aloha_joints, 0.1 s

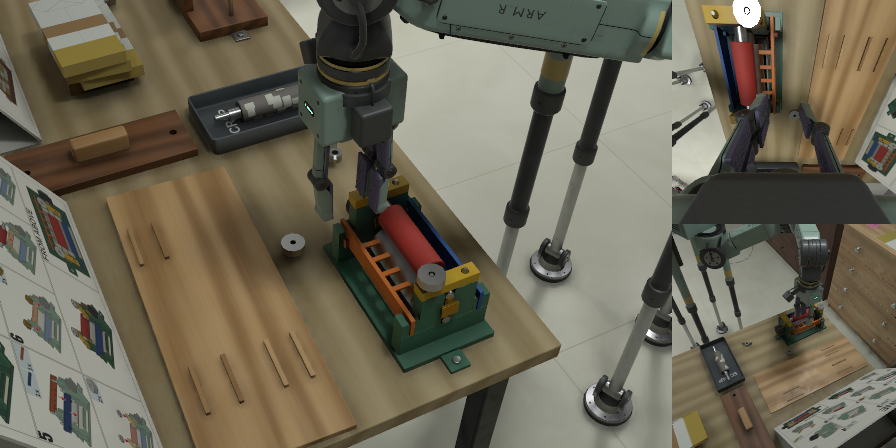R joints -43 115 81 89 66 99 62, 742 -53 924, 0 1 -100, 93 -38 0, 40. Torso joints 529. Camera 1224 328 1514, -54 -44 -72, -65 76 2
[-0.745, 1.999, 1.417, 1.549, 1.147, 1.724, 1.089, 0.33, 0.529]

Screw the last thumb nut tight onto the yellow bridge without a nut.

[-0.689, 1.993, 1.425, 1.551, 1.151, 1.709, 0.626, 0.35, 0.529]
